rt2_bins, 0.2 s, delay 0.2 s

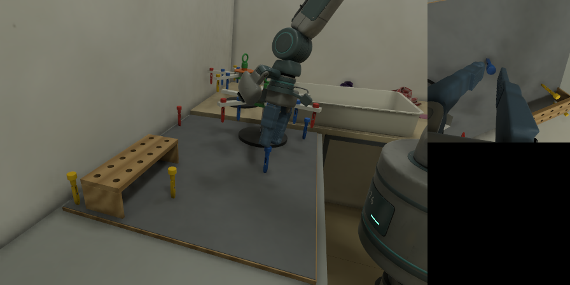R 458 -40 113, 15 20 -97, 60 76 25, 28. Base. Camera 485 648 409, 15 -90 -41, -98 -18 3

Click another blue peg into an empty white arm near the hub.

0 127 128 126 128 128 128 175 128 128 128
